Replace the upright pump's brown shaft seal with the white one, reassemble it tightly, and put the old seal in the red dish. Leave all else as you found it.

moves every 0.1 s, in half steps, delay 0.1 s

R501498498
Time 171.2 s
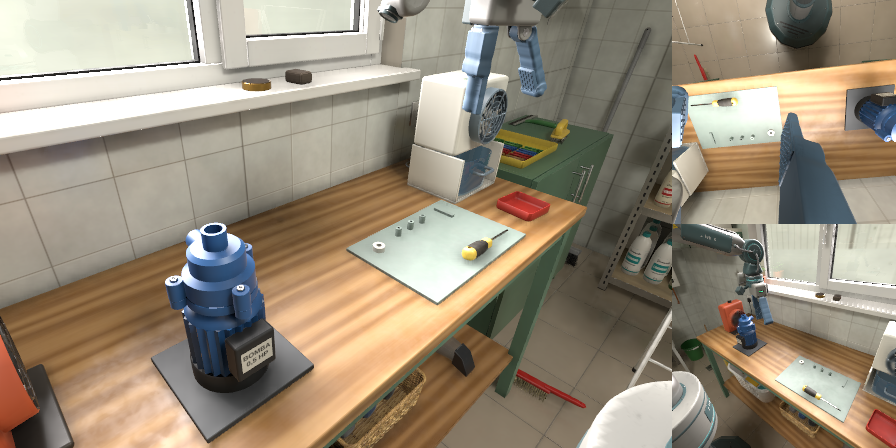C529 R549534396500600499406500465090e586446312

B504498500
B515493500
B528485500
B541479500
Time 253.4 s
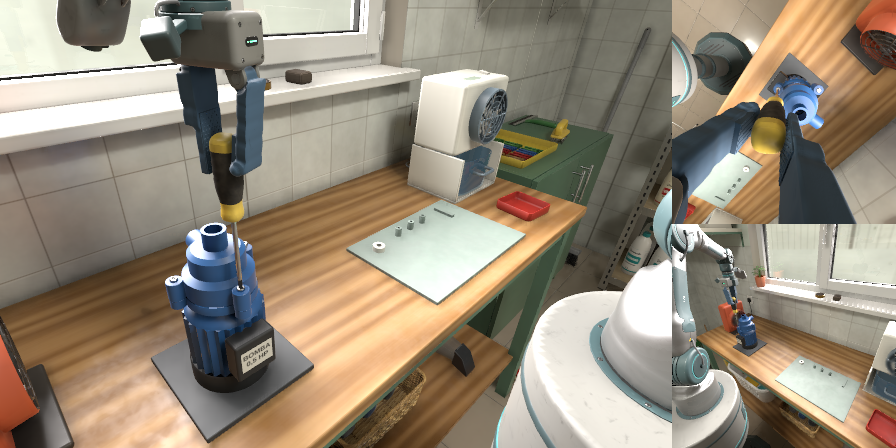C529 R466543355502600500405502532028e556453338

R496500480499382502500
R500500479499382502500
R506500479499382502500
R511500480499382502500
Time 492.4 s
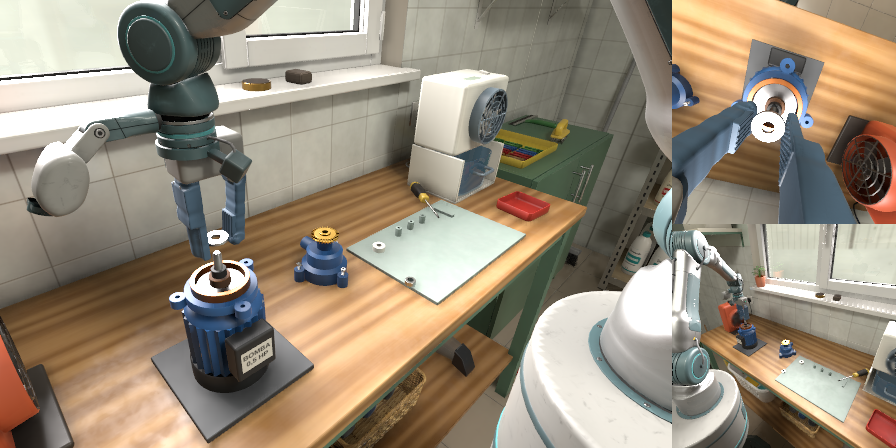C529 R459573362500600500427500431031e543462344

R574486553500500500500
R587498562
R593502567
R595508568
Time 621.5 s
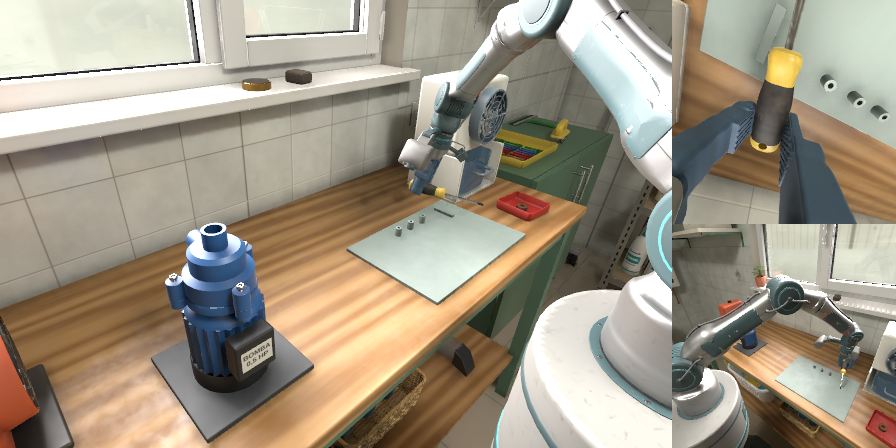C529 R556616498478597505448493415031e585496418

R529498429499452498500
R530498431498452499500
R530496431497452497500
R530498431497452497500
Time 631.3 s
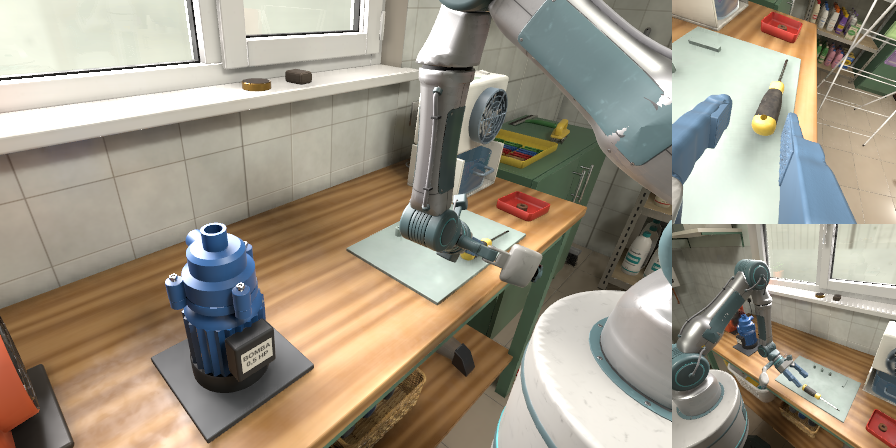C529 R580619436561555558569500427056e545488394

hold
R507502502500502500500
R511506507
R519512515501504498500
R525516520501504498500
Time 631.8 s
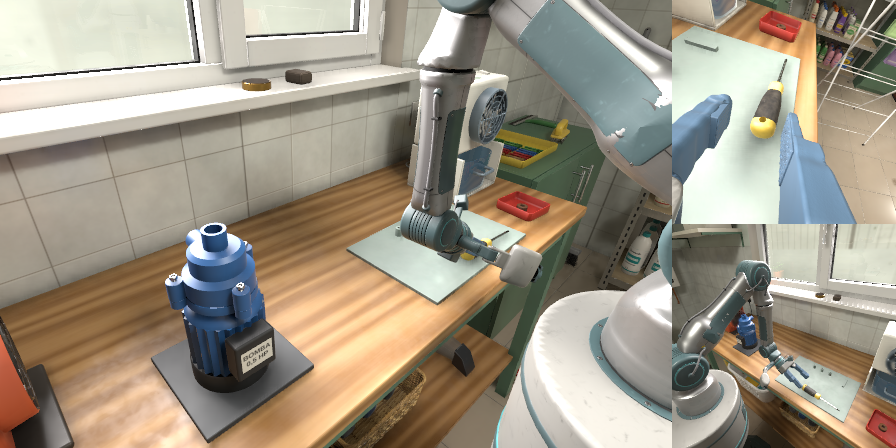C529 R582620437562554557567500426056e545490396

R528522523501504498500
R528524525
R525522522
R520518519
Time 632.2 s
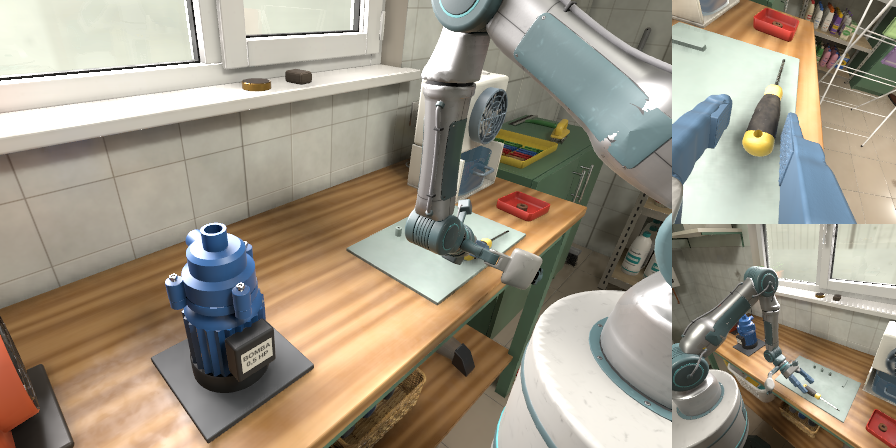C529 R587625443564553556566499425056e549496403

R512512513
R506506507
R502500501
hold
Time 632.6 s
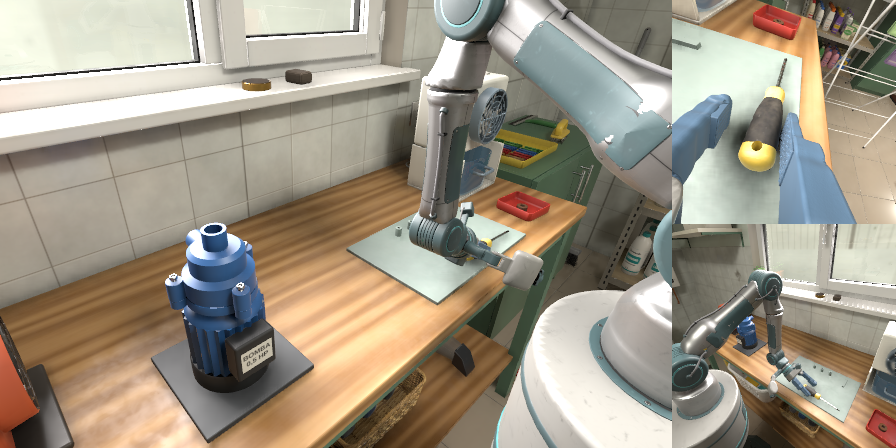C529 R589627445564553556566500425056e550498405

hold
R502498499500500500460
R502498499500500500460
R502498499501502502460
R501498498501500502460
R501498498500500500467
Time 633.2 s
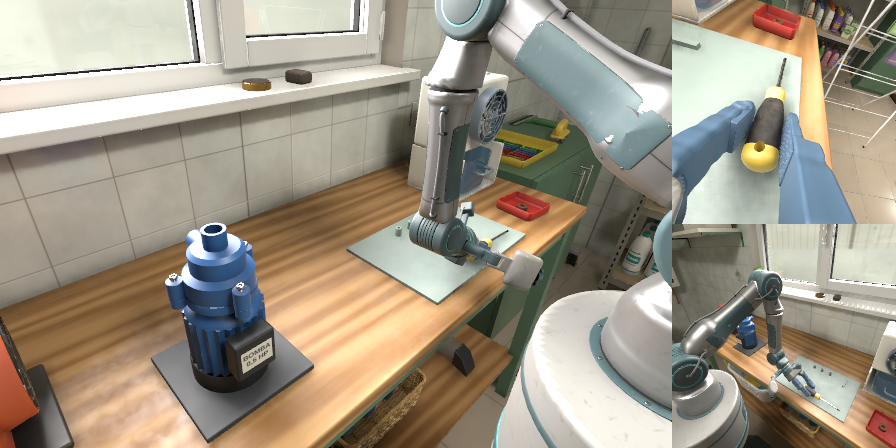C529 R589627445564553555566500425033e550497405

hold
hold
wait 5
R499494498
R498488501502502501500
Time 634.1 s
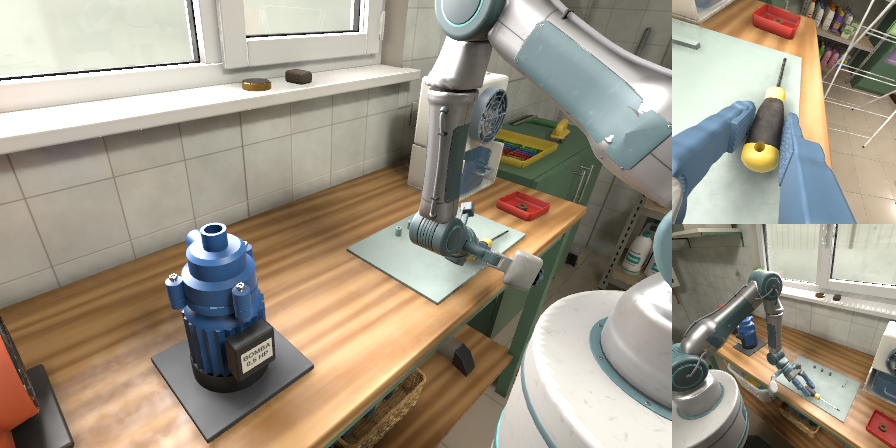C529 R589627445564553556566500425033e550497405

R494474508507510508500
R487458519511520517500
R477442530517532528500
R466432541521542537500
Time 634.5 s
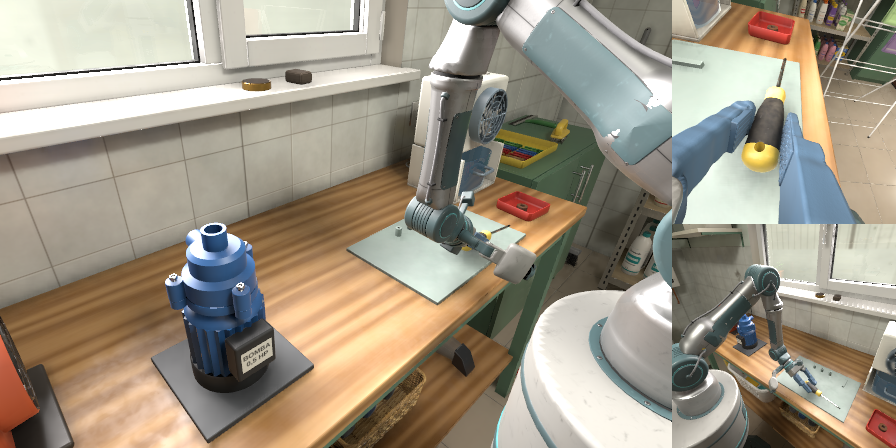C529 R586621447565556552558509419033e552492403

R455430553528550544500
R447434560529554548500
R440440564529556548500
R436444567531556547500
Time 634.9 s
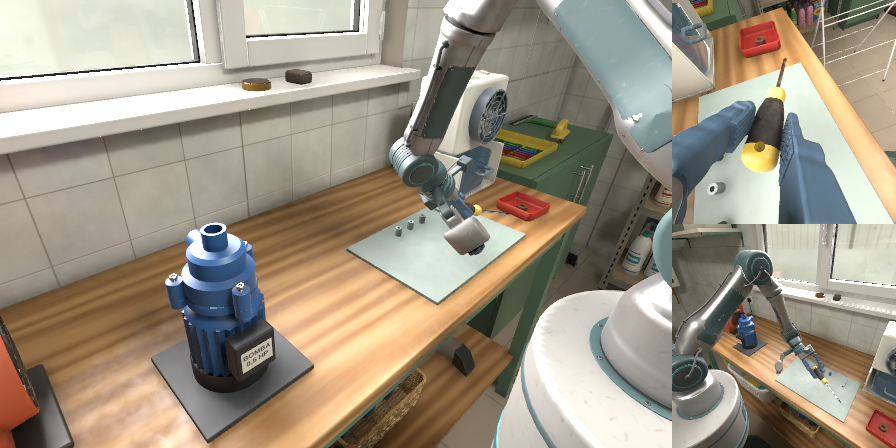C529 R575607460561569538510541409033e559478396

R440446566531554549500
R446444564531554549500
R457442559531556549500
R464442554531556549500
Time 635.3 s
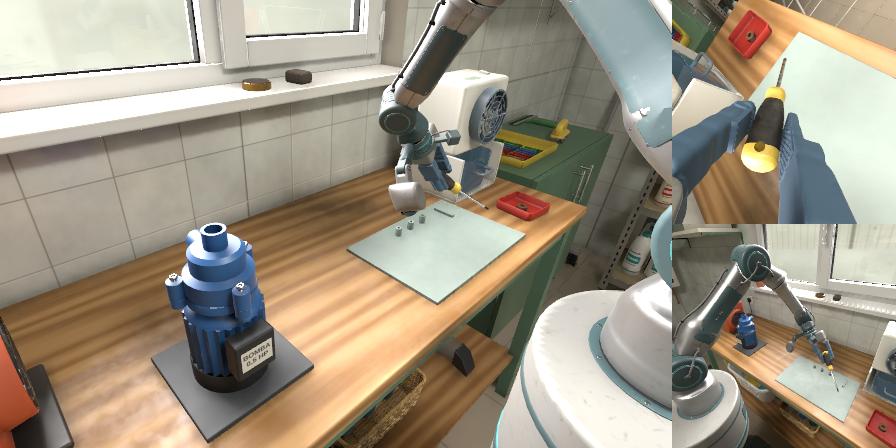C529 R564597472551580532464553423033e562476395

R472444548532556551500
R480446539532556551500
R486450531531556549500
R493454525531556549500
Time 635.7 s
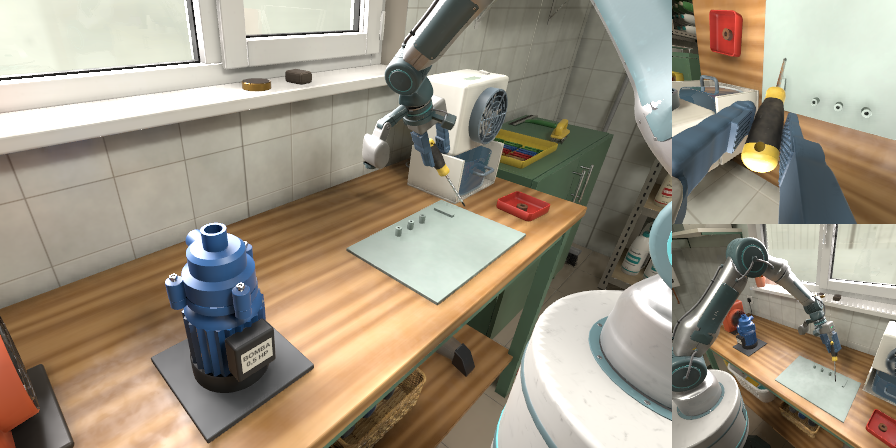C529 R558586482534588533420545460033e569471393

R496460516531556549500
R500466508531554547500
R500478500528548544500
R499492496523542537500
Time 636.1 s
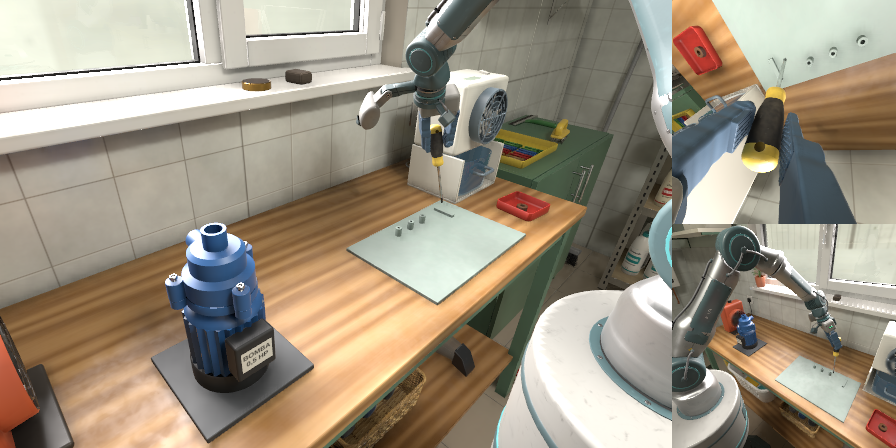C529 R557579485516589543401514509033e576464387

R501506496516532527500
R499514496511520517500
R501516496
R501512496
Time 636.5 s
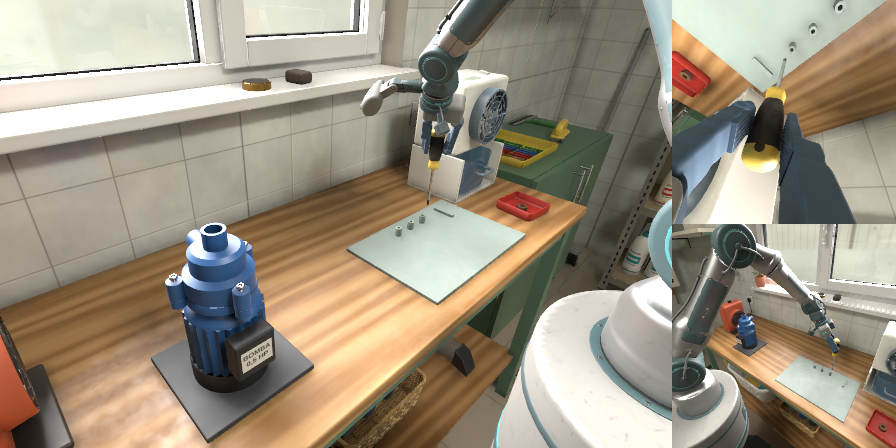C529 R557581485511587548403498525033e577463386

R501506498500500500500
hold
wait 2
R499500496
R497504497
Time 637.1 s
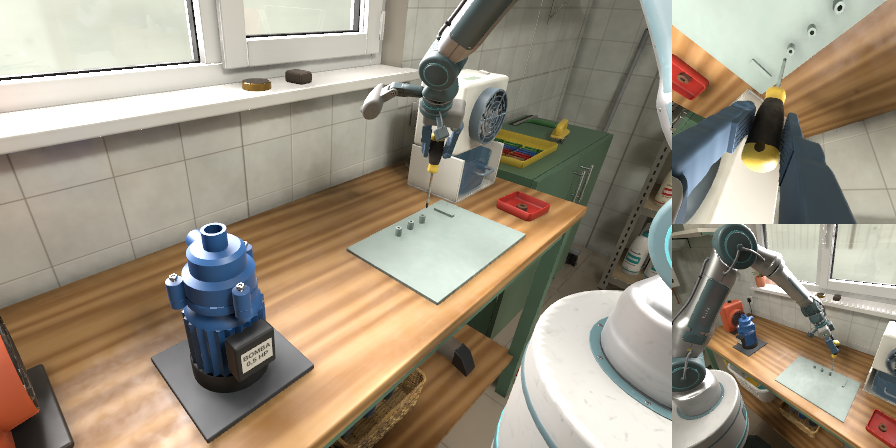C529 R557583485511587548403498525033e577464386

R494510495
R492512494
R492512494
R494508495
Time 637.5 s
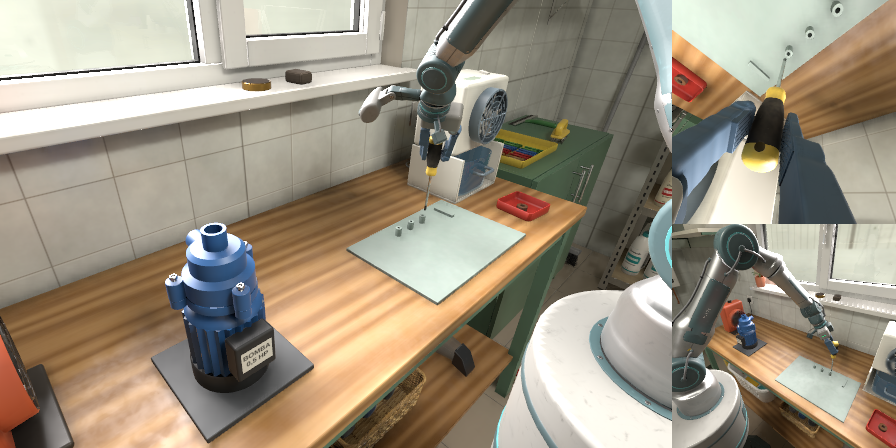C529 R556585485511587548403498525033e576464387

R499502496
hold
hold
hold
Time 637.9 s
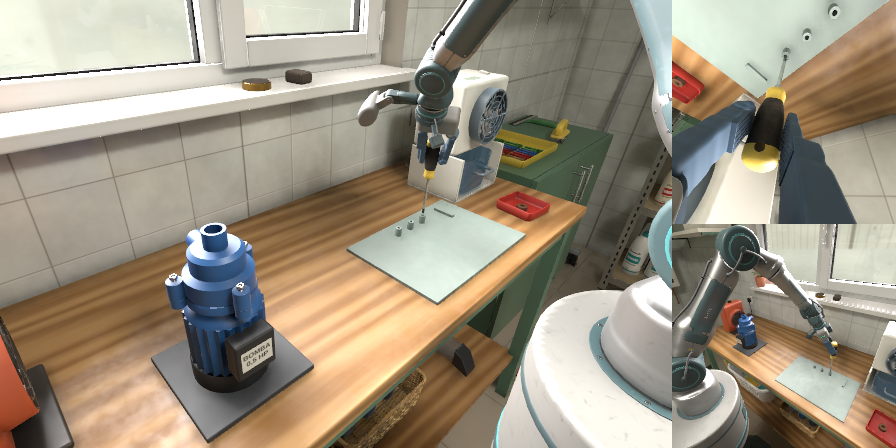C529 R555586484511587548403498525033e575465388

R501498498
R501500498
R501504498
R501506498
R501508498
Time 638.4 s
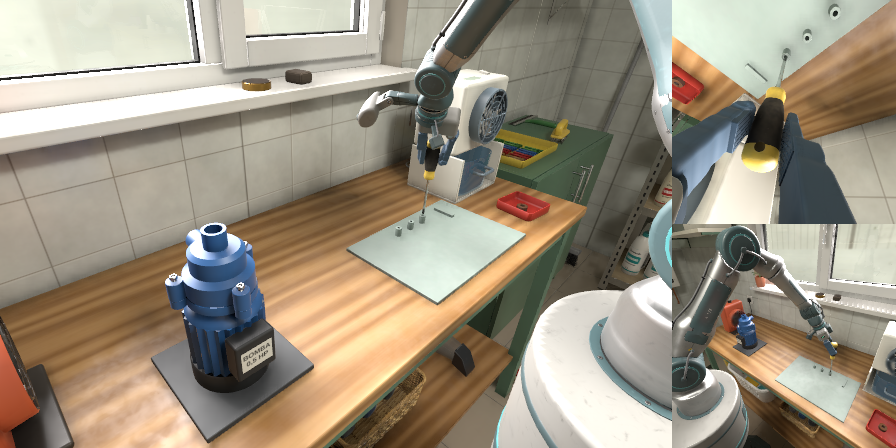C529 R555587484511587548403498525033e575465388

R501510498
R501510498
R501510498
R501508498
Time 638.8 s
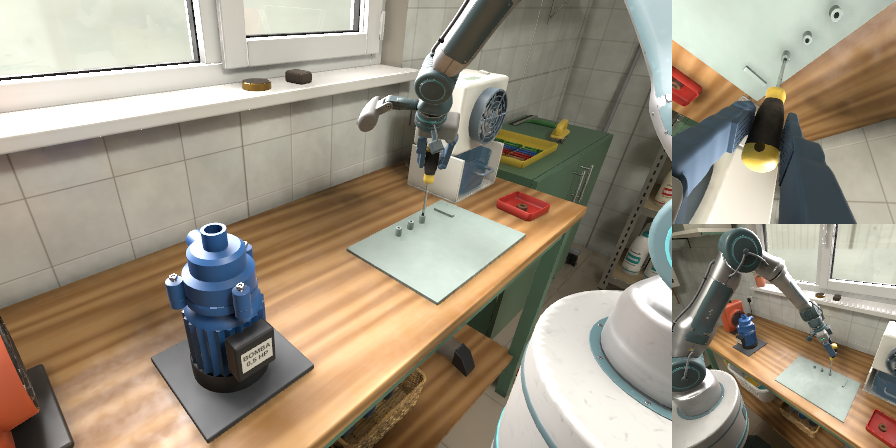C529 R555590484511587548403498525033e575467390

R499508498
R499508498
R501510498
R501510498
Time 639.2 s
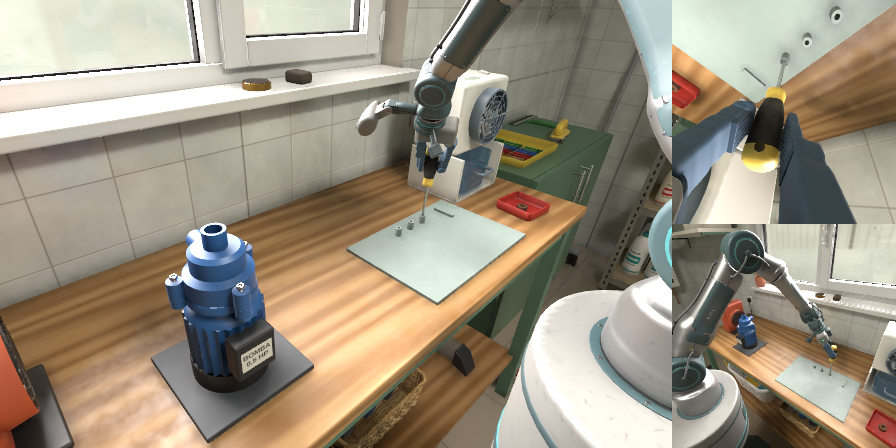C529 R555592484511587548403498525033e574468391

hold
hold
hold
R501500498500500500521
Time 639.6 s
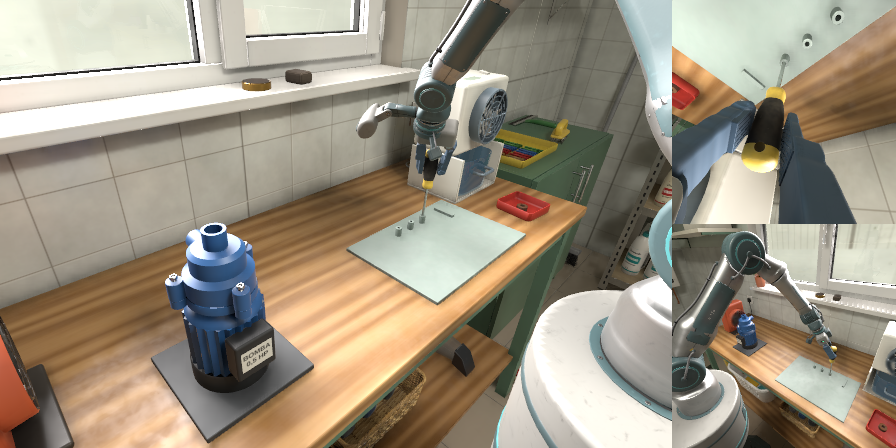C529 R555593484511587549403499525033e574468391

hold
hold
hold
hold
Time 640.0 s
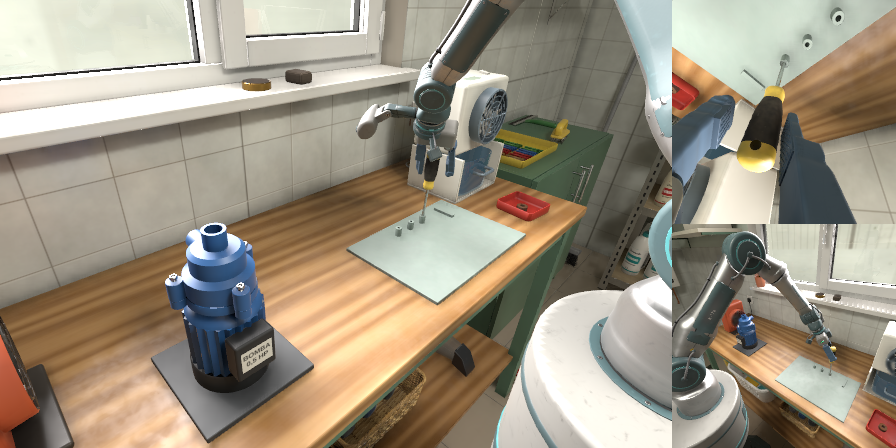C529 R555593484512587548403499525054e574468391

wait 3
R499496498
R497492497
R494478493
R492464488
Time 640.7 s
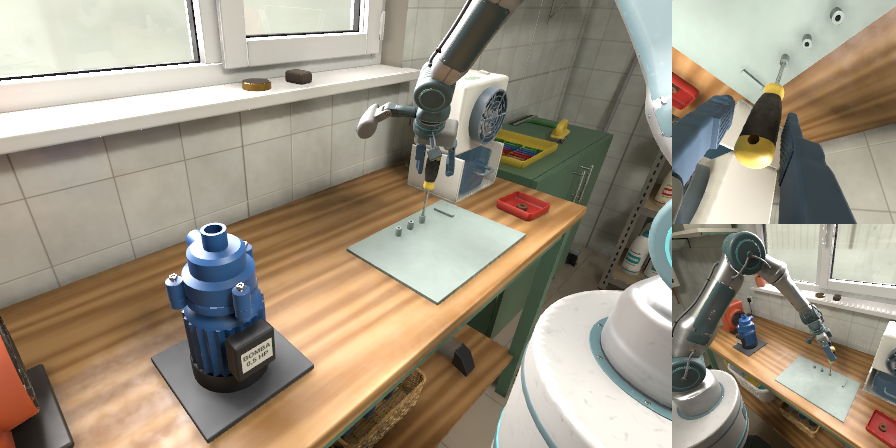C529 R555593484511587548403499525054e574468391

R493450483498492499500
R494444481494480495500
R499450484489464493500
R503464489485452490500
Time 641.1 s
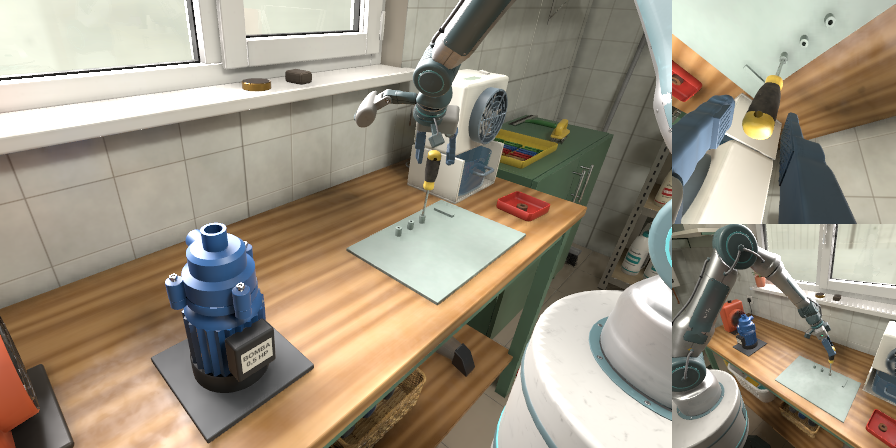C529 R553583481509588547401501516054e577462384

R507478496480444489500
R506486498478440488500
R508490498477434486500
R507490496477432486500
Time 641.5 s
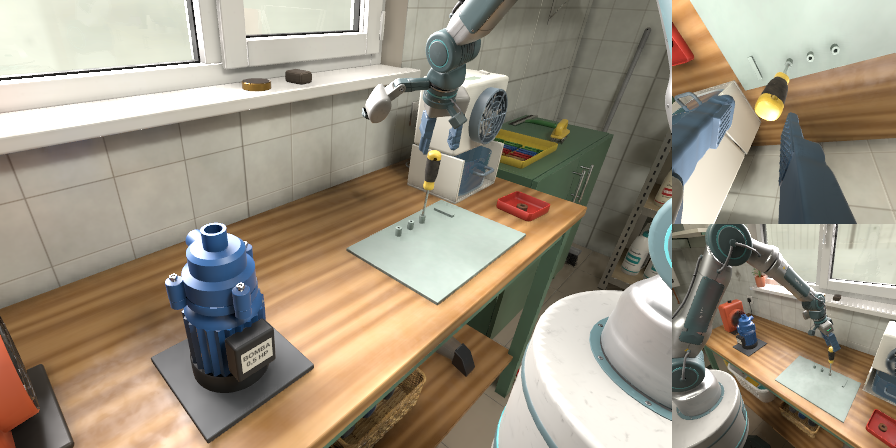C529 R554579480500593538402508481054e580461384

R509488495477430486500
R509488495477430486500
R511488495477430486500
R511488495479432485500
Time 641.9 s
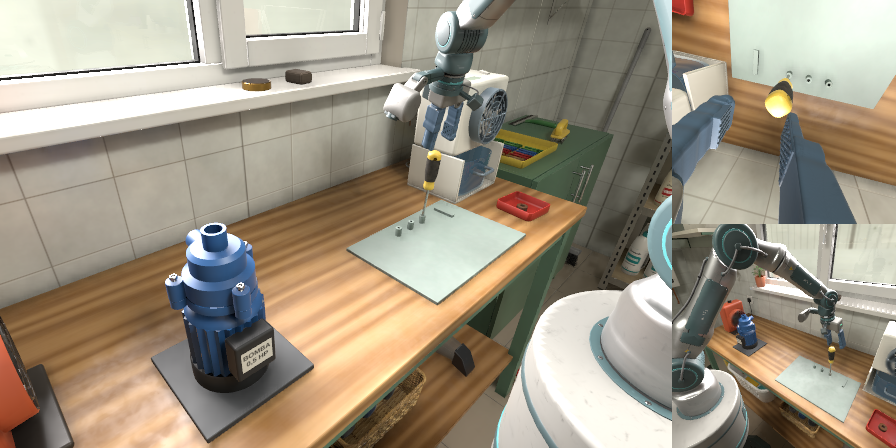C529 R556577480494598519429509430054e583464389

R511490495479438485500
R509490495481444487500
R507492496486458489500
R505494496492474494500
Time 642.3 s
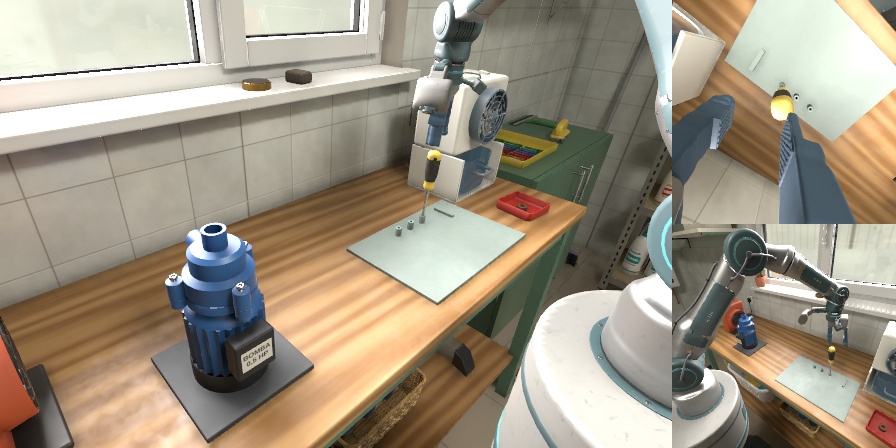C529 R557575479498600503466502406054e582468395

R503496497497488497500
hold
hold
R502504491502496499500
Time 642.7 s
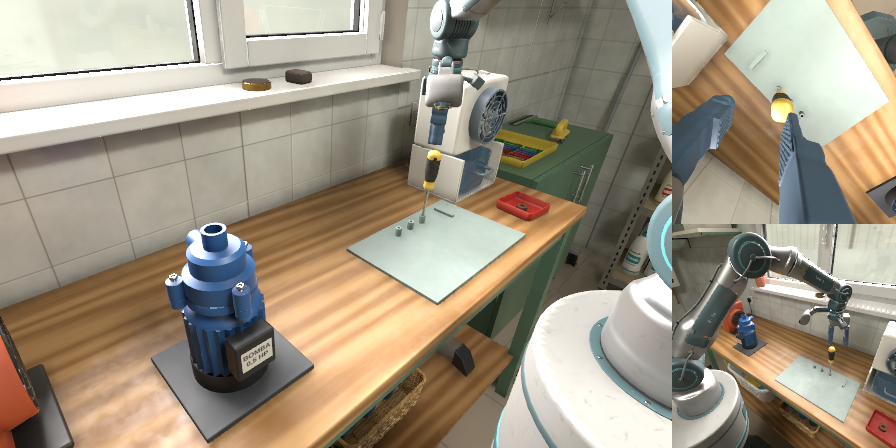C529 R558575479500600500474500403054e582469395

R502512485506492500500
R502526479509488502500
R502538479511486501500
R502552487506490500500
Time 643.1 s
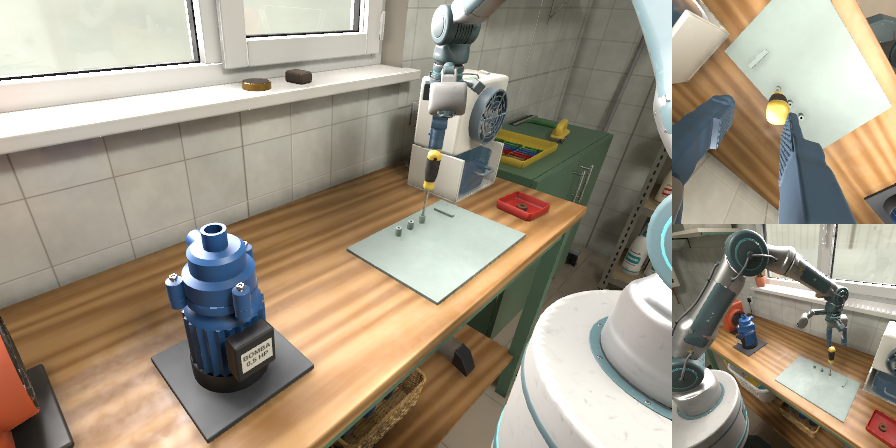C529 R558578477500600504479504402054e582467393

R501556496
R501552502
R499540504
R501520504
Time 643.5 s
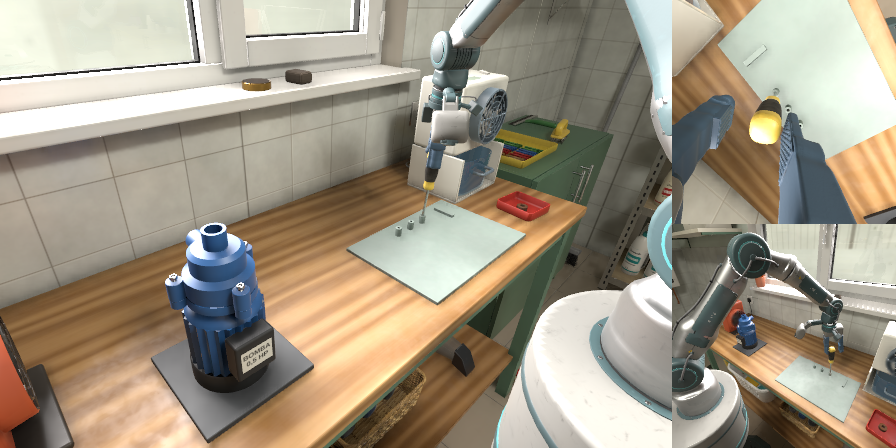C529 R558590476499600507484506402054e581471397

R501508502
hold
hold
hold
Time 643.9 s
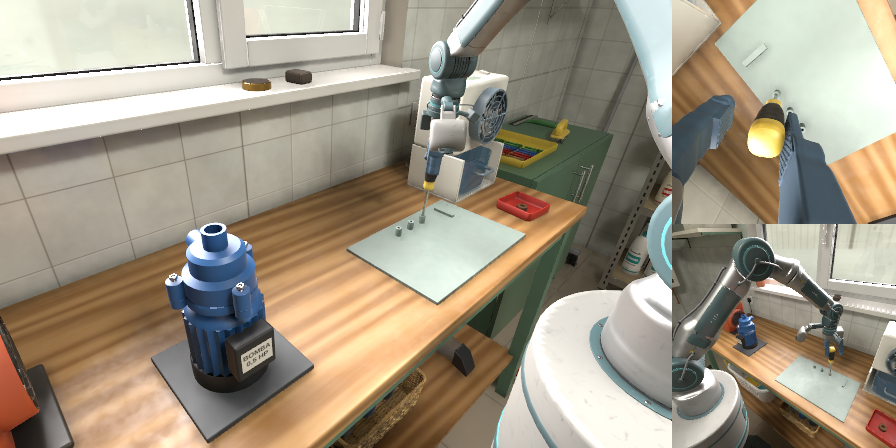C529 R558592477499600507484506402054e581472398

hold
R501498498502498499460
R501498498502498499460
R501498498500500500460
hold
R499498498500500500465
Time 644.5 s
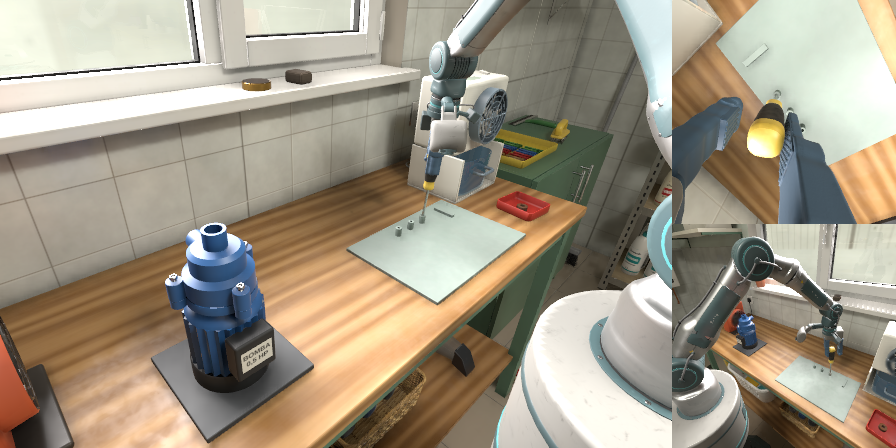C529 R559592477500600507484507402029e581472398

hold
hold
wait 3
R501492498
R501486498
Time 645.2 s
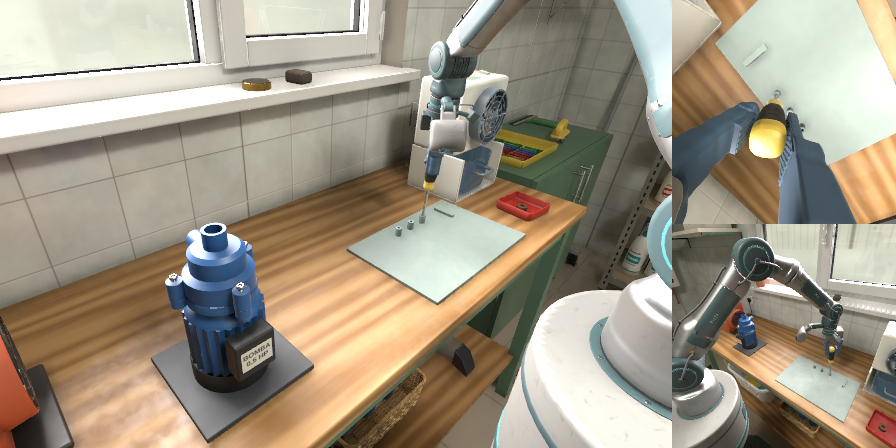C529 R558592477500600507484507401029e580472398

R501472496
R498462492500498500500
R490444488498490499500
R483430484493482498500
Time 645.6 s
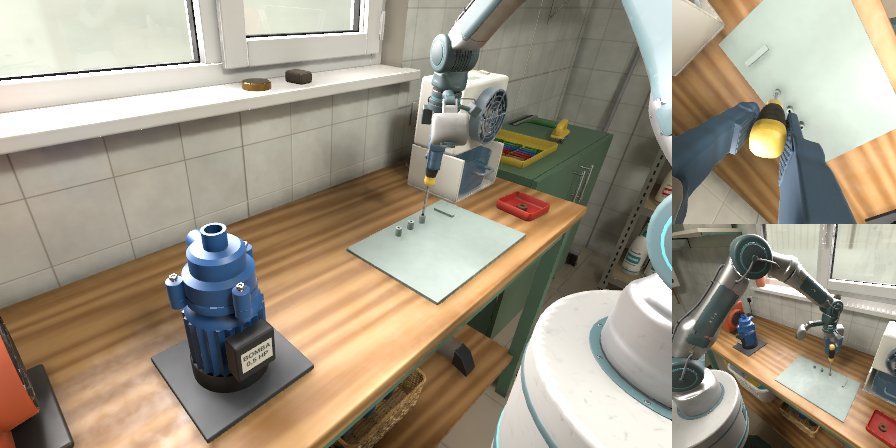C529 R558587476499600507485506401029e581468394

R470416476493472498500
R462414463491464498500
R454414451493458498500
R449418440496456499500
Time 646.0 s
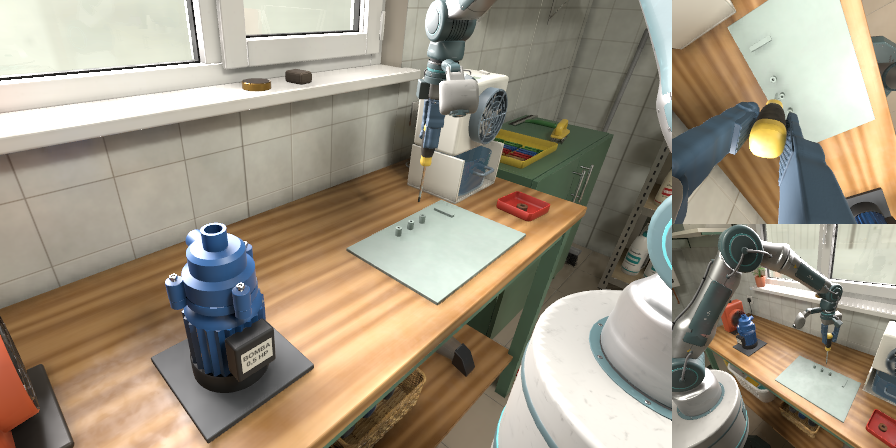C529 R552570471500600501508501400029e580463387

R445420435498454499500
R446422430500452500500
R446424430500452500500
R446426430500454500500
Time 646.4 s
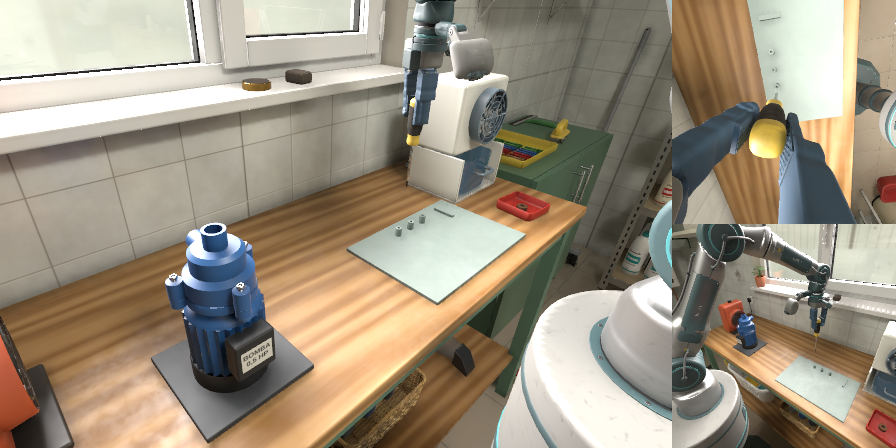C529 R540554457500600501541501409029e579456374

R444430429498452499500
R439436428498450501500
R436444425498450501500
R433452422500450500500
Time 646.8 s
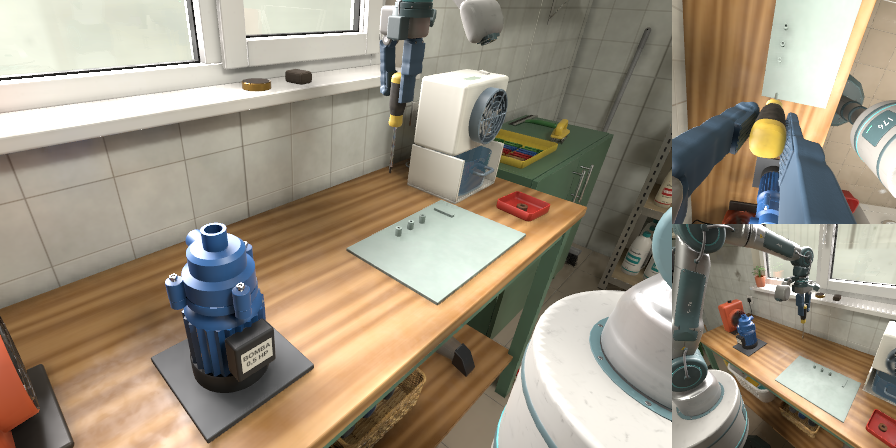C529 R530542445500600500567500425029e578452366

R431458420500448500500
R428462419498446501500
R428462419498446501500
R428464419498446501500
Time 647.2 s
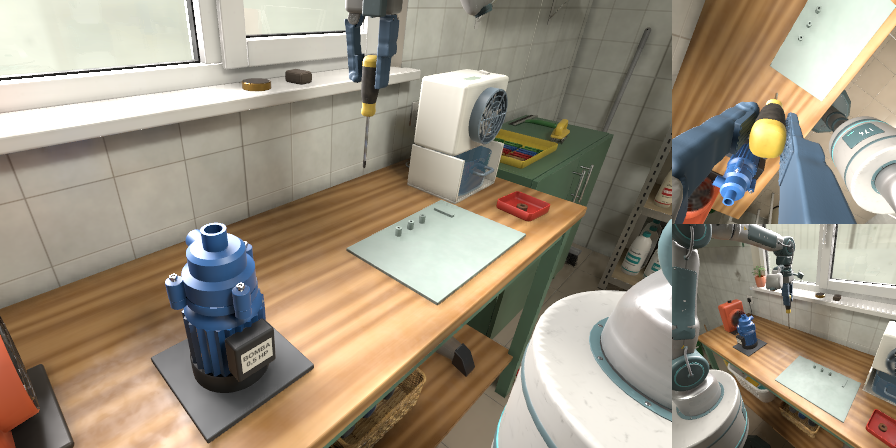C529 R515533429501600501589500455029e576450357

R428468419499446502500
R428474417499446502500
R426482418501446502500
R424492418500446500500
